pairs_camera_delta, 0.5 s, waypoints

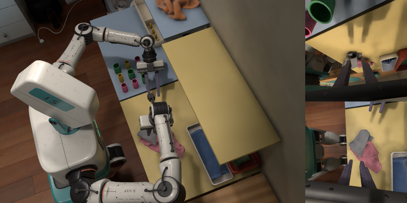R 0 132 1433, -10 39 92, 98 -11 15, 24. L 6 -35 1626, 11 95 29, 99 -11 -4, 34. Base. Camera 1515, -9 -47 -88

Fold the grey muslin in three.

R: position x=+5 y=+42 z=+25 rotation rx=+1.9 ry=+9.0 rz=+33.2 grip=+3 | L: position x=+0 y=+0 z=+0 | base forward=+0 left=+0 turn_left=+0.0
